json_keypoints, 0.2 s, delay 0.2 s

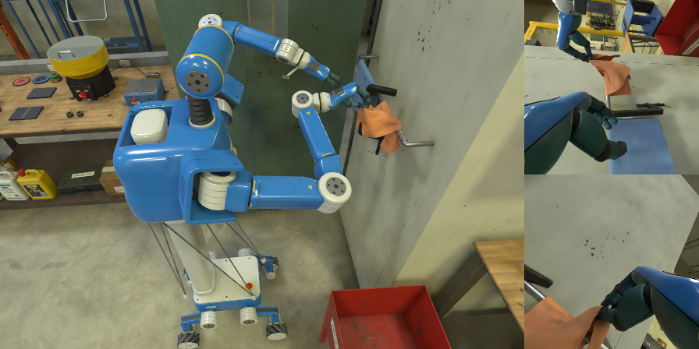R 595 88 1331, 84 -3 -54, 54 -2 84, 0, tips 16 33 124, 22 46 124, 4 42 123. L 539 330 1268, 65 29 -70, -55 82 -17, 34, tips 15 -23 124, 21 -71 125, 4 -72 126. Base. Camera 190 -811 1976, 3 69 -73, 100 -8 -4
{"right": {"points": [493.5, 91.8, 1395.9, 589.2, 88.4, 1322.8, 599.9, 87.9, 1339.7], "thumb": [15.8, 33.4, 123.6], "index": [21.5, 46.0, 124.2], "middle": [4.1, 41.9, 123.1]}, "left": {"points": [460.5, 294.6, 1351.4, 524.1, 352.0, 1263.1, 553.7, 308.1, 1272.3], "thumb": [14.9, -22.5, 124.2], "index": [21.5, -71.2, 125.4], "middle": [3.8, -71.5, 125.6]}, "base": [0.0, 0.0, 0.000]}

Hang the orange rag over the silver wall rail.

{"right": {"points": [490.5, 91.4, 1376.2, 588.7, 87.9, 1306.6, 598.8, 87.4, 1323.8], "thumb": [19.0, 65.8, 108.6], "index": [17.4, 25.2, 112.1], "middle": [5.6, 35.2, 118.8]}, "left": {"points": [460.6, 294.5, 1351.4, 524.1, 352.0, 1263.1, 553.9, 307.9, 1272.3], "thumb": [15.2, -22.7, 124.2], "middle": [4.0, -71.9, 125.6]}}
